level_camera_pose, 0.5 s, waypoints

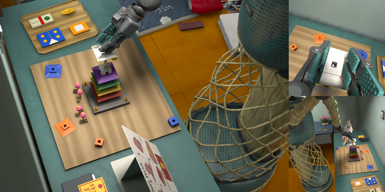R -63 1141 967, -63 73 -27, -39 1 92, 33. Camera 1478, 6 83 55, 100 -7 0
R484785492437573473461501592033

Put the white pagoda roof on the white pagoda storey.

R484800492437573474462501593032
